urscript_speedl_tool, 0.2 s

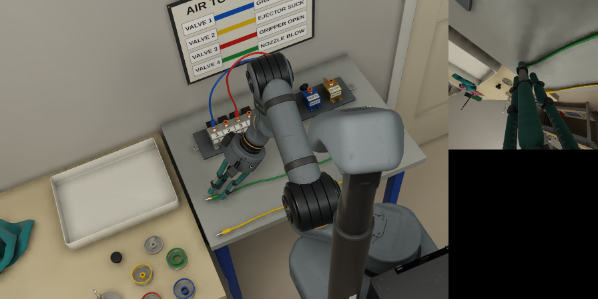R -190 1367 824, -55 82 -18, 78 58 23, 28. Base. Camera 1403, -10 81 57, 99 13 0

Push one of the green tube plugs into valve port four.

speedl(in_tool([0.001, 0.002, 0.064, 0.01, 0.01, -0.03]), a=5)
rq_move(199)
set_base([0.000, 0.000, 0.00])
